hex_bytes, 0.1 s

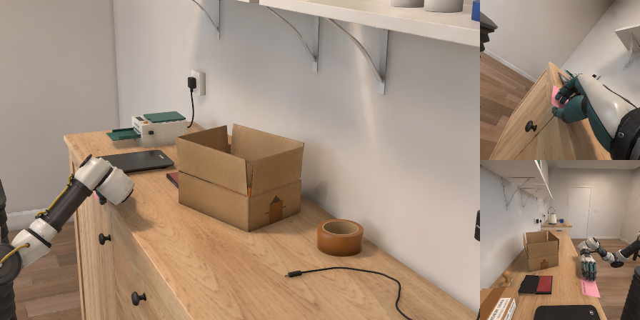R -376 661 1739, -19 80 56, -26 -59 76, 14, tips 15 33 125, 21 63 125, 4 61 126, -13 57 122, -28 58 109. Camera 1517, 0 31 95, 100 0 0

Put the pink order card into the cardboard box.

800800800800800800E6280080080080D8288007FF7DF7F880181F801800839800
